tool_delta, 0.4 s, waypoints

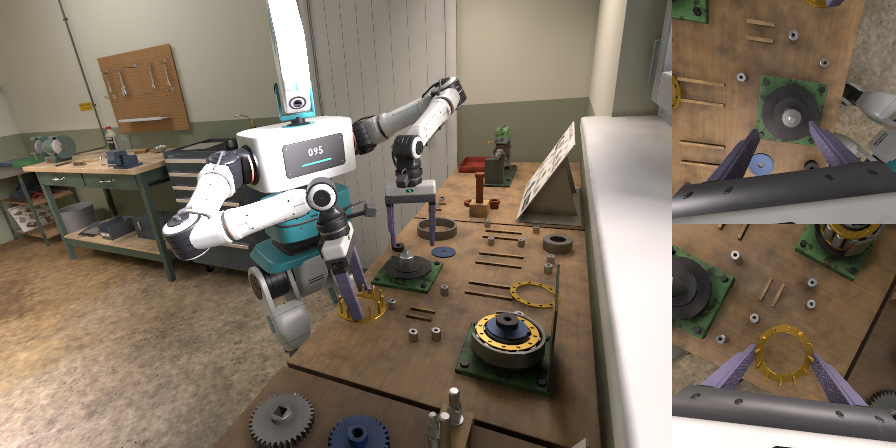R -4 487 765, 20 98 -3, -16 0 -99, 102. L 157 464 992, 0 100 -1, -98 0 21, 92. Base. Camera 1363, -4 36 93, 99 12 0

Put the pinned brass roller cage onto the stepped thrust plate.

R558378479502500489490 L411383509500499517460
